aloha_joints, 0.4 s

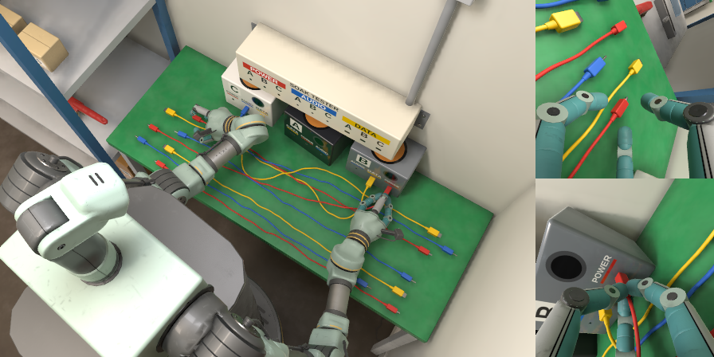R joints 12 24 -34 76 -54 -20 -84, 600 -227 50, 95 11 -28, -28 -3 -96, 1, tips 0 -4 143, 8 5 147, -10 7 147. L joints 24 -7 -4 61 -17 -120 -38, 470 328 45, -8 82 -57, -6 57 82, 42, tips 0 28 146, 25 -15 146, -25 -14 146. Torso joints 485. Base. Camera 60 -323 1372, 27 26 -93, 63 -77 -3
[0.420, -0.121, -0.066, 1.066, -0.305, -2.100, -0.658, 0.30, 0.000, 0.028, 0.146, 0.025, -0.015, 0.146, -0.025, -0.014, 0.146, 0.202, 0.413, -0.597, 1.318, -0.943, -0.345, -1.462, 0.01, 0.000, -0.004, 0.143, 0.008, 0.005, 0.147, -0.010, 0.007, 0.147, 0.485, 0.000, 0.000, 0.000]

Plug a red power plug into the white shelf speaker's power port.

[0.521, -0.088, -0.048, 0.824, -0.306, -2.018, -0.582, 0.18, 0.000, 0.019, 0.146, 0.017, -0.010, 0.146, -0.017, -0.010, 0.146, 0.221, 0.398, -0.585, 1.293, -0.969, -0.331, -1.451, 0.17, 0.000, 0.013, 0.131, -0.022, -0.013, 0.121, 0.020, -0.012, 0.121, 0.485, 0.000, 0.000, 0.000]
